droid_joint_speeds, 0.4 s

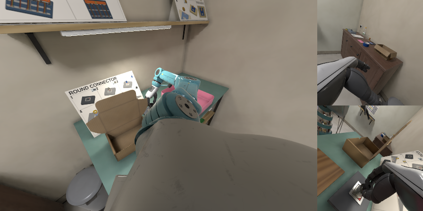R joints -47 63 60 57 -67 90 78, 183 -677 83, -1 0 -100, 71 70 0, 18, tips 15 30 124, 24 63 124, 6 63 124. L joints -12 17 8 144 33 -63 65, 415 194 145, 37 -77 -52, -86 -50 11, 96, tips 15 12 123, 21 -106 124, 4 -106 125. Torso joints 278. Base. Head -86 39. Camera 86 -85 564, 6 -77 -63, -100 -8 0

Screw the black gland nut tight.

[-0.07, -0.68, 0.38, 1.00, -0.62, -0.82, 1.76, 0.97, 0.000, 0.000, 0.000, 0.000, 0.000, 0.000, 0.000, 0.000, 0.000, 0.00, 0.00, 0.00, 0.01, 0.00, -0.01, 0.00, 0.00, 0.000, 0.000, 0.000, 0.000, 0.000, 0.000, 0.000, 0.000, 0.000, -0.002, 0.000, 0.000, 0.000, 0.00, 0.00]
